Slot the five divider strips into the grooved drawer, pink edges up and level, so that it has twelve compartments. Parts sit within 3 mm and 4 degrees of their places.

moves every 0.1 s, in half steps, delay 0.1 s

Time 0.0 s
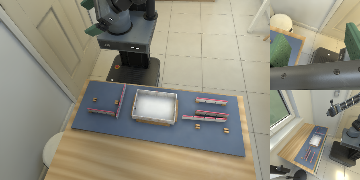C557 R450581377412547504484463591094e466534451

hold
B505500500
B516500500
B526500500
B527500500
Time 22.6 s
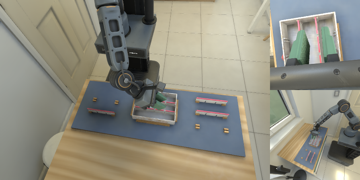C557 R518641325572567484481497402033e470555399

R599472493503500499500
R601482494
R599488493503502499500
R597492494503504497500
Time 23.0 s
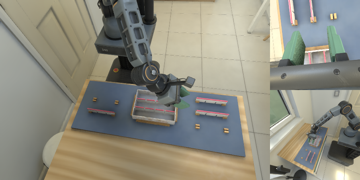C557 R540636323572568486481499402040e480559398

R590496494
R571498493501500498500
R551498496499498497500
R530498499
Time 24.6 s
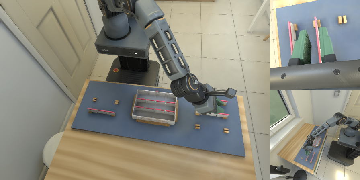C557 R567650320574566486481501402018e493575392

R500542500
R500520500
hold
hold
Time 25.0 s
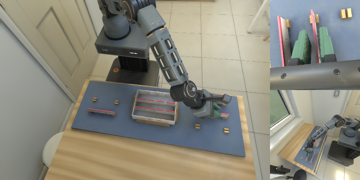C557 R568658320574566485481500402018e495580390

R498500499500500500482
hold
R500500500
hold
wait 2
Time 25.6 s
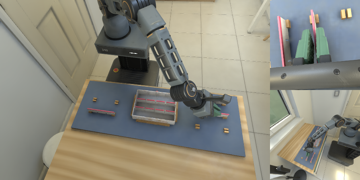C557 R568658320574566485481500402003e495580390

hold
hold
hold
hold
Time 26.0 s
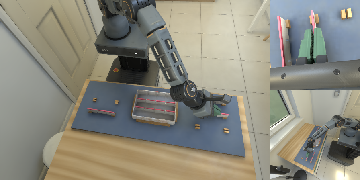C557 R568658320574566485481500402002e495580390

hold
R500482500
R497460501
R484436502502506501500
R471428504504516501500
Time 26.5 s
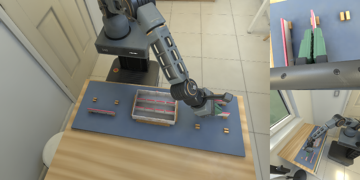C557 R567652320574566485480500402002e493575392

R455444504506534502500
R443470504509552504500
R438484504509562504500
R438490506507562503500
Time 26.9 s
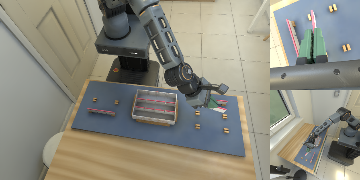C557 R556642321566568467452505412002e488560401

R436496505505562504500
R434498504503564503500
R433498506499564502500
R431500507497564501500
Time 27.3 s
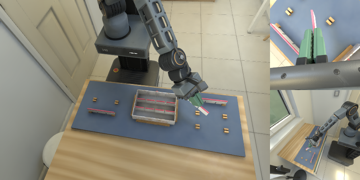C557 R542640322543570444417506444002e486552409

R430504509497564503500
R430506509495564502500
R430508509492562503500
R432508508492558503500
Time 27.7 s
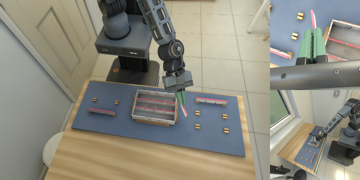C557 R527640324511569428401504488002e486550413

R441510507494546504500
R452510507496530505500
R467510507499516504500
R481506504499508502500
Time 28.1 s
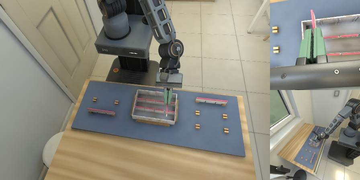C557 R515642326487566426401501517002e487550413

R491502501
hold
hold
hold
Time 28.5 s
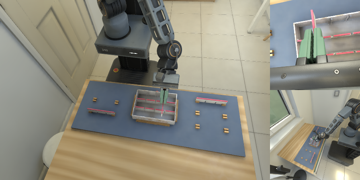C557 R513643326485565426402500519002e487550413

R507506498504500500500
R511512498507500498500
R511516498507500498500
R508518501507500498500
